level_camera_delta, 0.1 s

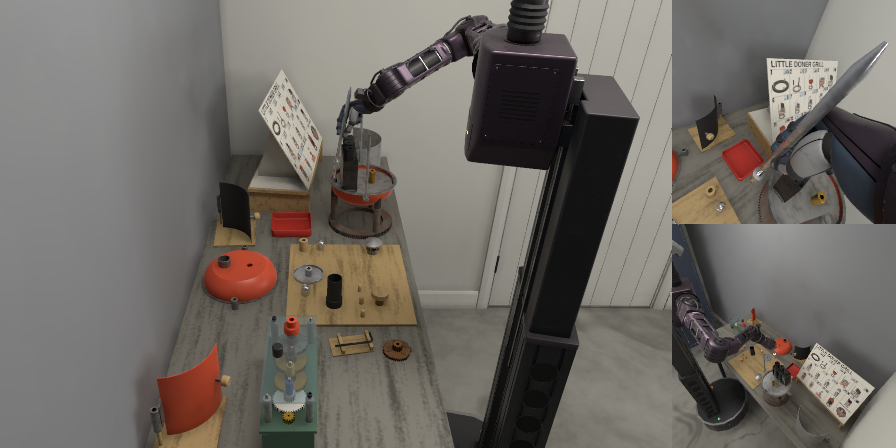R 36 623 1489, -34 93 -15, -47 -3 88, 0, tips 11 32 104, 20 47 106, 5 40 104, -8 37 47, -19 35 43. Base. Camera 983, 1 52 85, 100 -3 0

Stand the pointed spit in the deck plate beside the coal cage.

R539478535503501498500t503508498i498492497m500500500r500500500l500500500 B500500500
